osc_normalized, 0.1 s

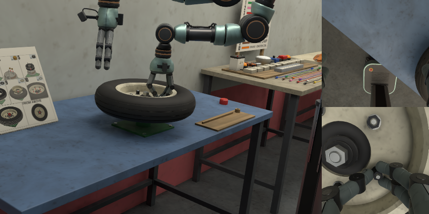R 467 -252 135, 0 0 -100, -97 -25 0, 4, tips 0 -11 146, 12 9 147, -12 11 146. L 638 91 314, 0 0 -100, 0 -100 0, 126, tips 0 75 145, 12 -74 147, -12 -74 147. Base. Camera 506 1303 528, -3 -96 -27, -100 1 9

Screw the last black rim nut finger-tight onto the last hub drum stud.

[-0.002, 0.003, 0.001, 0.000, 0.000, -0.009, 0.93, 0.000, -0.011, 0.002, 0.000, 0.009, 0.003, 0.000, 0.011, 0.001, 0.000, 0.000, 0.000, 0.000, 0.000, 0.000, -1.00, 0.000, 0.000, 0.000, 0.000, 0.000, 0.000, 0.000, 0.000, 0.000, 0.000, 0.000, 0.000]
